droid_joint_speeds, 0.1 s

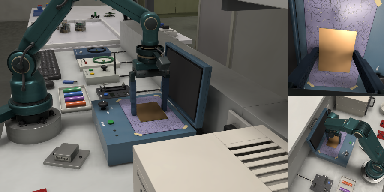R joints -33 33 88 1 60 -102, 287 145 823, -1 1 -100, -71 -71 0, 74. Camera 636 -537 1181, -44 81 -39, 88 47 0

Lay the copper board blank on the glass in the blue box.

[0.00, 0.00, 0.00, 0.00, 0.00, 0.00, 0.10]
